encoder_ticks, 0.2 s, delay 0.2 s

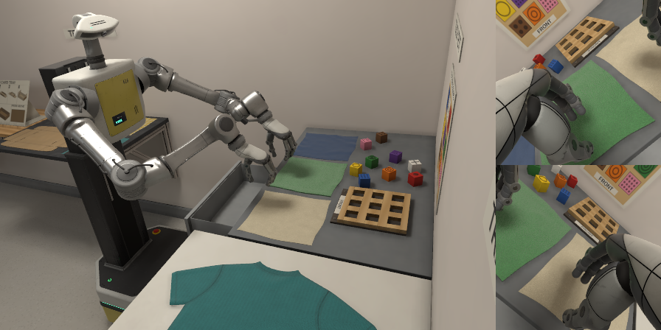R joints 54 28 -50 95 30 -82 56, 731 -68 873, -1 0 -100, 99 12 -1, 48, tips 13 19 134, 25 83 135, 6 82 135, -11 84 131. L joints 51 33 -46 96 32 -79 48, 740 123 872, 0 0 -100, -99 16 0, 39, tips 14 -23 134, 25 -78 135, 6 -78 135, -11 -79 131. Torso joints 677. Base. Camera 1199 -1087 1528, -40 79 -47, 91 39 -11
2662,2370,1475,3125,2390,1115,2680,48,13,19,134,25,83,135,6,82,135,-11,84,131,2624,2423,1523,3138,2416,1154,2598,39,14,-23,134,25,-78,135,6,-78,135,-11,-79,131,677,0,0,2048

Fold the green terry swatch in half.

2665,2365,1472,3115,2391,1117,2678,48,13,18,134,25,83,135,6,82,135,-11,84,131,2624,2424,1525,3129,2420,1161,2593,39,14,-23,134,26,-78,135,6,-78,135,-11,-80,132,677,20,27,2044
